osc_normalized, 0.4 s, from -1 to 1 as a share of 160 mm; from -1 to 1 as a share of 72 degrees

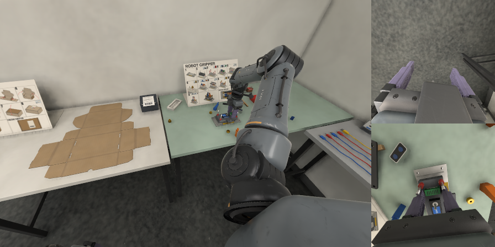R -59 -822 852, 0 0 -100, -34 94 0, 44. L 487 -49 775, 0 0 -100, 0 -100 0, 94. Base. Head -84 44. Camera 169 -82 1447, 8 -72 -69, -99 -10 0

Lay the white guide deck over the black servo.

[0.001, 0.001, 0.326, 0.000, 0.000, 0.000, 0.07, 0.000, 0.000, 0.000, 0.000, 0.000, 0.000, -1.00, 0.000, 0.000, 0.000, 0.000, 0.000]
